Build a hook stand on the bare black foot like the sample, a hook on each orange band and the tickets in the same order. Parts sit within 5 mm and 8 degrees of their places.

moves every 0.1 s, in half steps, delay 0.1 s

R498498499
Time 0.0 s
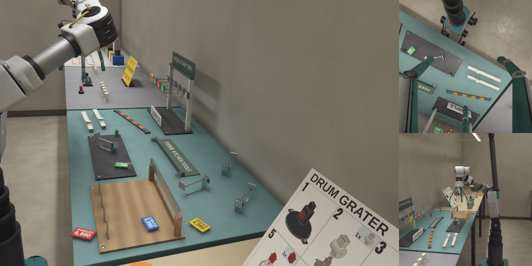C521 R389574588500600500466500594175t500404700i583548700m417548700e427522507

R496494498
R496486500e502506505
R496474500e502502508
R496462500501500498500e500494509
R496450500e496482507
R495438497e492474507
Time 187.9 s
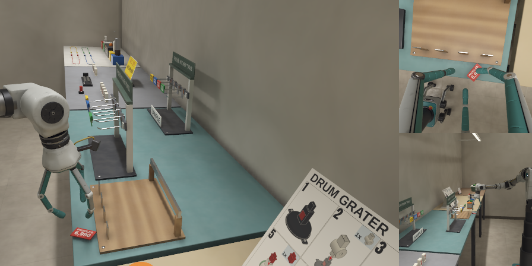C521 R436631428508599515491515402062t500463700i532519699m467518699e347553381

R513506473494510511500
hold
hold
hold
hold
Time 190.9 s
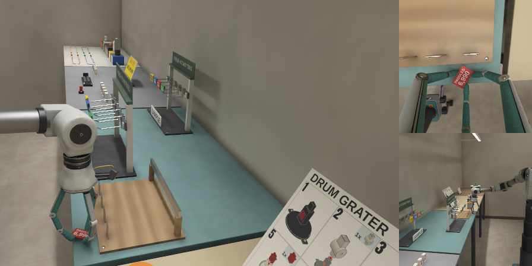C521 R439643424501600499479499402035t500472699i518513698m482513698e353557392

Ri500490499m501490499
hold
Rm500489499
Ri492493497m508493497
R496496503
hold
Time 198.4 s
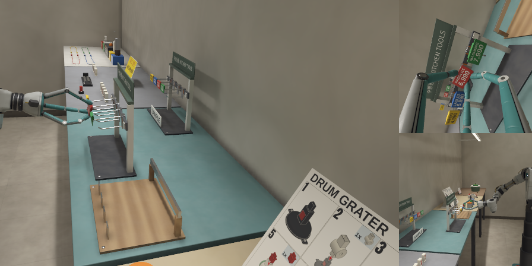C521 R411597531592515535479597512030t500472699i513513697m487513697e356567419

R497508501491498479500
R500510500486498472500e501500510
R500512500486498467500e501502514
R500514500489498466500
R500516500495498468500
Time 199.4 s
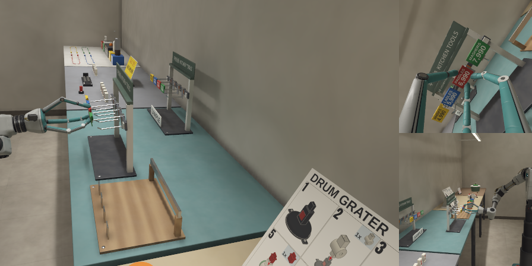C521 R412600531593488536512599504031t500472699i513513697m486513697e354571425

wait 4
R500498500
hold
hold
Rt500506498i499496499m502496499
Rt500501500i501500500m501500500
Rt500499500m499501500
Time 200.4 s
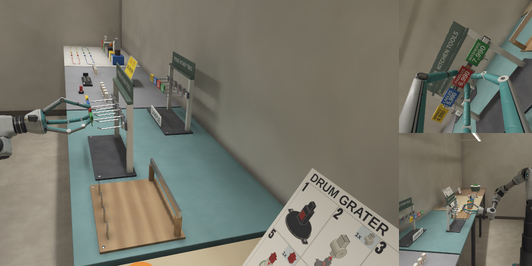C521 R412600531593488536512599505031t500472699i513513697m486513697e354571425

Rt500499500i502501500m498501500
Rt500498500i502501500m497501500
Rt500498500i503501500m497501500
Rt500495500i510503501m491503501
Rt500496500i511502502m490502502
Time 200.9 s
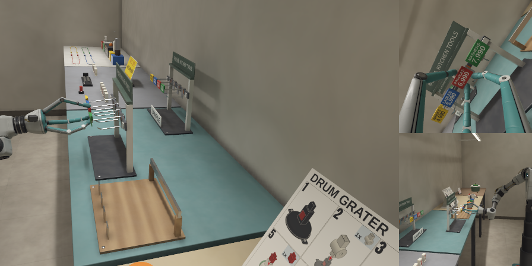C521 R412600531593488536512599505037t500469699i515515697m484515697e354571425

Rt500499500i510502502m491501502
Ri505500501m495500501
R491500500m497500500
R480500496i502500500
R463500489m499500500
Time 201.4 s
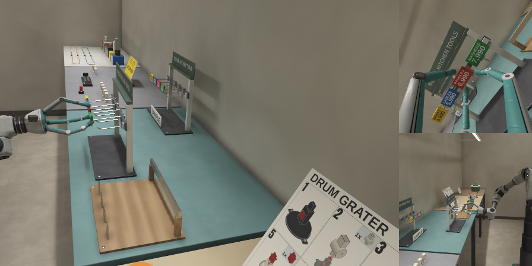C521 R412600531593488536512599505053t500466699i528517699m472517699e354571425

R443496480
R429486475e491506475
R426472473e494502474
R428462474e497498473
R431456476e497498473
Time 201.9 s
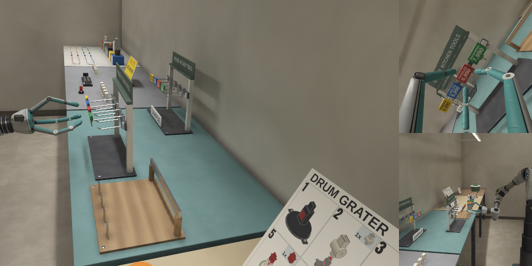C521 R402599527593488536511599505054t500466699i529517699m471517699e353572421

R439460478
R453466486
R471478491
hold
hold
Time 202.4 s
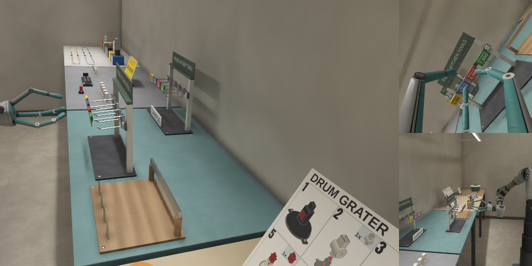C521 R390592523593488536511599504054t500466699i529517699m471517699e352572417

hold
hold
hold
hold
hold
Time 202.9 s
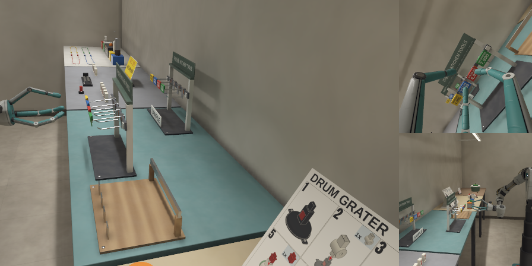C521 R390592522593488536512599504054t500466699i529517699m471517699e352572417

hold
hold
hold
hold
hold
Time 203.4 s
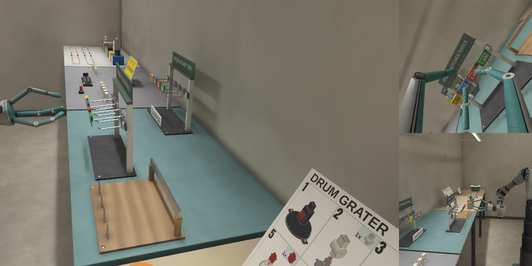C521 R390592522593488536512599505054t500466699i529517699m471517699e352572417

done
